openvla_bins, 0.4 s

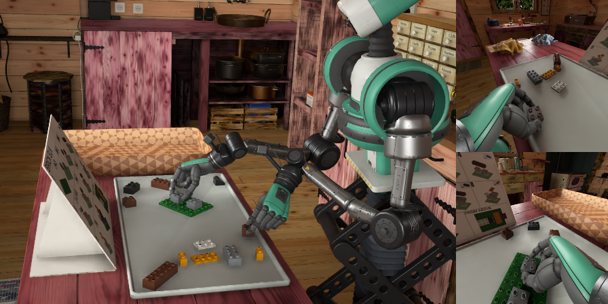R -143 125 1747, -40 90 -15, -77 -24 60, 19, tips 17 24 124, 16 71 125, 7 45 63, -10 42 56, -22 41 51. L 57 198 1566, -62 75 25, -1 -32 95, 15, tips 15 -25 124, 15 -66 125, 6 -45 63, -10 -43 56, -22 -42 51. Base. Camera 711, 4 -95 -32

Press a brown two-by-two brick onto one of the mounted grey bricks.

128 102 130 127 130 130 75 126 124 129 127 131 128 128 128 135 128 127 133 128 127 131 106 101 142 127 152 136 1 128 128 128 128 128 128 128 128 128 128 128 128 128 128 128 128 128 128
